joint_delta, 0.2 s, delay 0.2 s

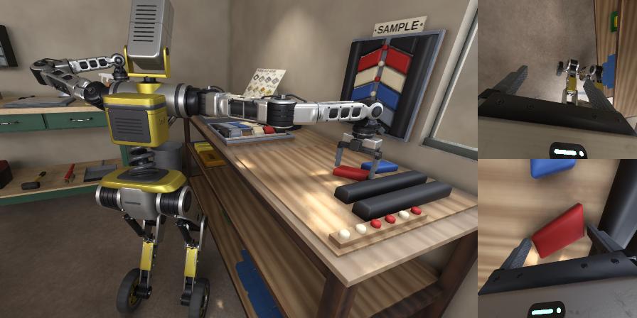R joints 89 123 -86 53 -91 92 -26, -12 -761 39, 0 0 -100, -68 -73 0, 110. L joints 147 74 -122 128 -65 100 -129, 302 296 158, 0 0 -100, 0 -100 0, 110. Torso joints 328. Base. Camera -777 -447 364, 91 12 -39, 14 -99 3

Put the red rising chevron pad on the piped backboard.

R510502481502502487500500 B500500500
